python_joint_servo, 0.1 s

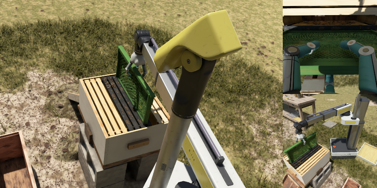R joints -41 213 217 0 -90 -158, 703 572 860, -1 0 -100, -95 -32 1, 55, tips 0 -35 147, 31 18 146, -31 18 147. Torso joints 626. Camera -570 116 1894, 72 23 -66, 41 -90 14
arm.servo_j([-0.717, 0.213, 0.217, 0.008, -1.575, -2.751])
arm.gripper.move(0.055)
arm.move_thumb(0.000, -0.035, 0.147)
arm.move_index(0.031, 0.018, 0.146)
arm.move_middle(-0.031, 0.018, 0.147)
torso.move(0.626)

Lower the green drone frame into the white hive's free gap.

arm.gripper.move(0.056)
arm.move_thumb(0.000, -0.036, 0.147)
arm.move_index(0.031, 0.017, 0.146)
torso.move(0.650)
